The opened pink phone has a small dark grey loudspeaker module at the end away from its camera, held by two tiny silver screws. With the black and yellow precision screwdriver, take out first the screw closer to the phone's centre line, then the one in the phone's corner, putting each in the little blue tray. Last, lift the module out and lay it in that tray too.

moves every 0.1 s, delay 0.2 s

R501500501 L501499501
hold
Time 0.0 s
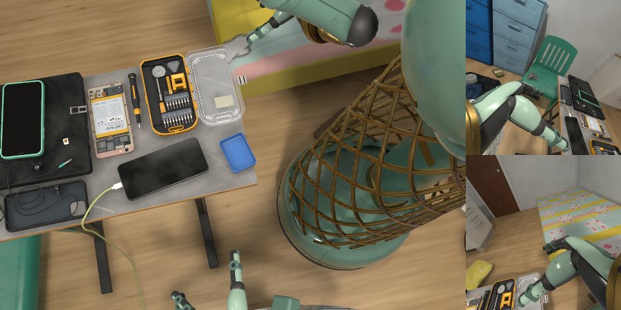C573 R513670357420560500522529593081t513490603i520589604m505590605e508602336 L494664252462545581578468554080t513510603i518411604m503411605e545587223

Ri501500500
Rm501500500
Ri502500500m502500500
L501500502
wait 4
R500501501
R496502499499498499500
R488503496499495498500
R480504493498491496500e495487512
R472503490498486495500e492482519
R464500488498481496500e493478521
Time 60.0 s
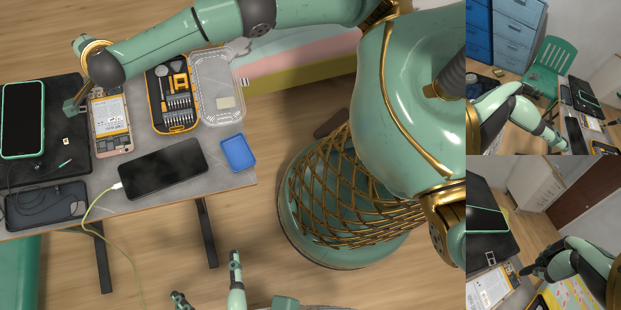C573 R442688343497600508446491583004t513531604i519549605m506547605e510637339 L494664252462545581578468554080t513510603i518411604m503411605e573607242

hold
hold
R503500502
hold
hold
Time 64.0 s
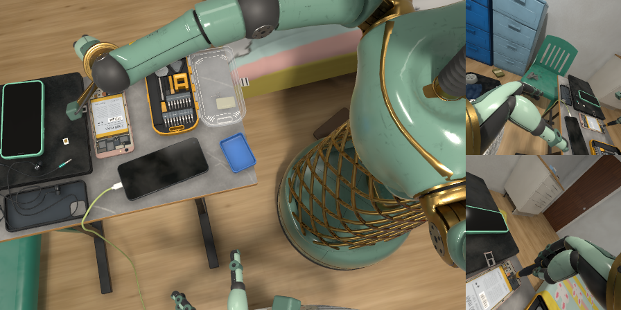C573 R443688343494599511446488583004t513531604i521548605m506547605e511637338 L494663251462545581578468554080t513510603i518411604m503411605e573607242

R502502501500494500500e499495505
R502502501501487500500
R502502502501479500500
R502502502501473500500
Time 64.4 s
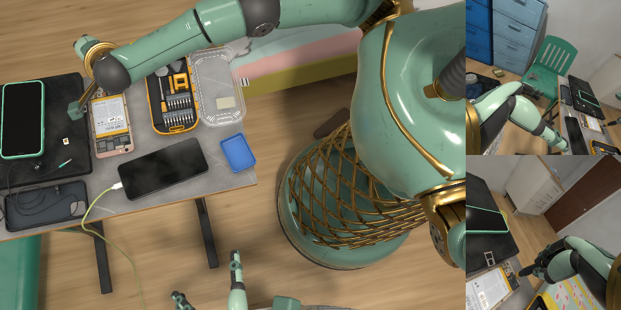C573 R443688343494599511441487579004t513531604i521548605m506547605e512633340 L494664251462545581578468554080t513510603i518411604m503411605e573607242

R502502502501471500500
R502502501502470500500
R502502501502470500500t503516494
R502502501501470500500
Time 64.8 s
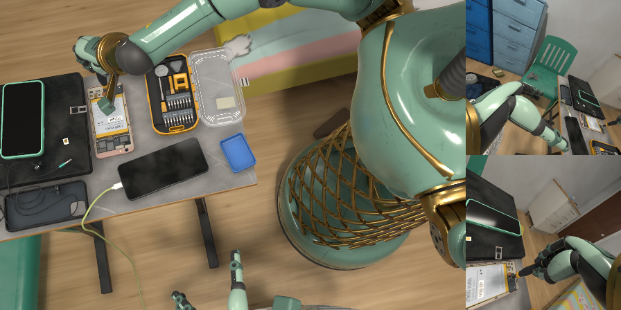C573 R443688343489599510414485550004t513531604i521548605m506547605e516623345 L494663251462545581578468554080t513510603i518411604m503411605e572607242

R502502502501470500500
R502502502502470500500
R502502502502470500500
R502503501501470499500
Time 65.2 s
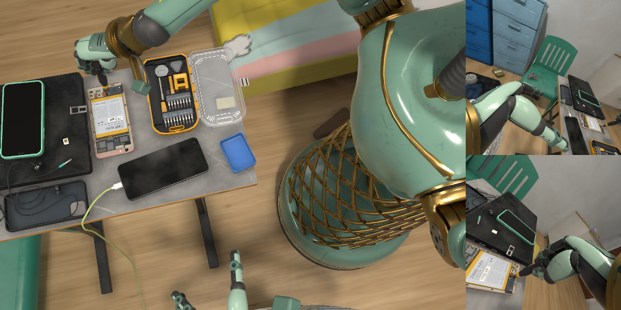C573 R443688343485599507401484506004t514531604i521548605m506547605e518619354 L494663251462545581578468554080t513510603i518411604m503411605e572607242

R501503501501470500500
R500503503502470500500
R500502503502470500500
R500502504501470500500
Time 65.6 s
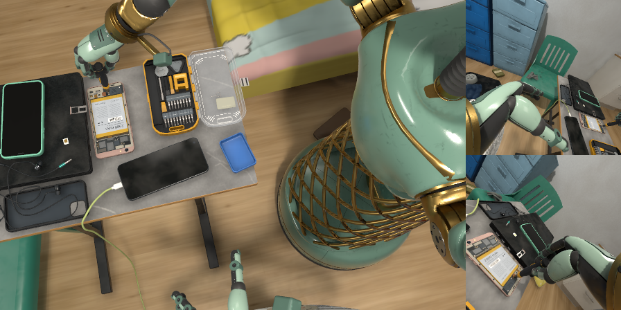C573 R443689343483599502409485462004t514530604i521548605m506546604e515628378 L494663252462545581578468554080t513510603i518411604m503411605e572607242

R500502503501470501500
R501502502502471501500
R501502502501476500500
R501501501500482500500
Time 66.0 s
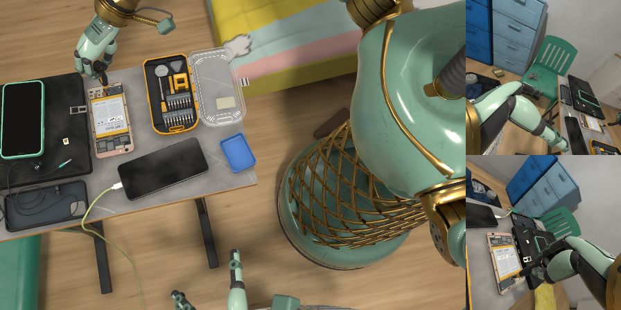C573 R443689344483598497435486426004t514531604i521548605m506546604e513643386 L494663252462545581578468554080t513510603i518411604m503411605e572607242

R502498500500490500500
R502495500500500500500t500517494m498492496
R502495500500516500500
R502497499499531500500
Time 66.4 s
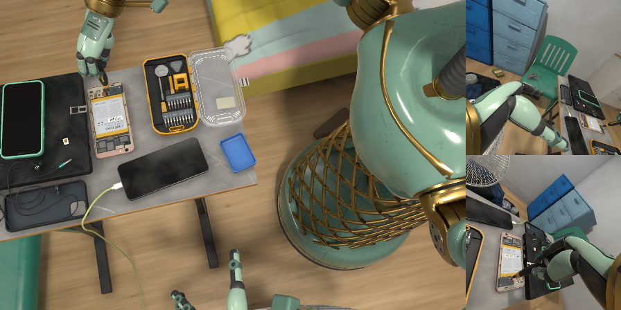C573 R443688344484598494452487413004t514531604i521548605m506546604e511646384 L494664252462545581578468554080t513510603i518411604m503411605e573607242

R503498498498537500500e509470496
R503499497497536500500
R502500496497535499500e504458459
R502501499498536499500e504459439
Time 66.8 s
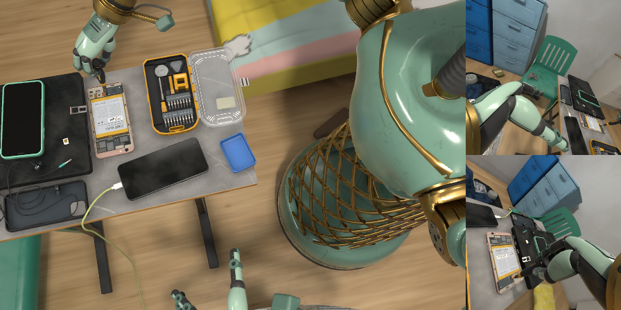C573 R443687344483598500419486443003t512531604i521548605m504546604e516632383 L494663252462545581578468554080t513510603i518411604m503411605e573607242

R501499501498541499500
R500498501497546500500
R499499500497550500500
R499500500497552500500
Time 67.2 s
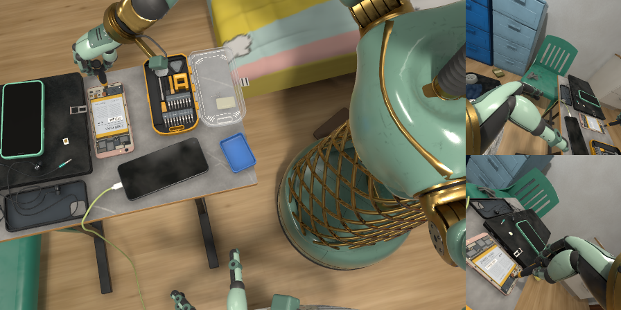C573 R443687344486599506401486497003t512531604i521548605m504546604e518619355 L494664252462545581578468554080t513510603i518411604m503411605e573607242

R501501500498546500500
R502502499498537499500
R501501500498532499500
R501502501498526500500
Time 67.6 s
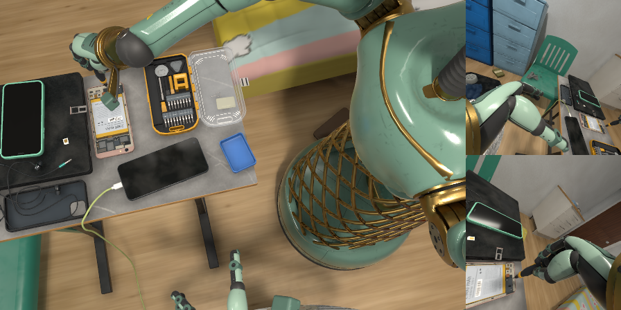C573 R442686343492599511424486564003t512531604i521548605m504546604e514629341 L494664251462545581578468554080t513510603i518411604m503411605e573607242

R502503501499513500500
R503503501
hold
hold
